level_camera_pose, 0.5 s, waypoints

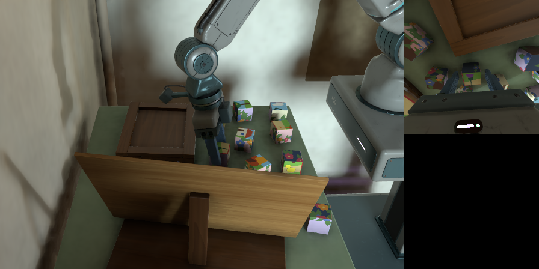R 52 579 750, 24 97 -4, 20 -1 98, 62. Camera 612, 2 58 81, 100 -3 0
R513645437524597496520499598062

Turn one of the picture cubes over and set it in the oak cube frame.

R514644437499600500520500598062
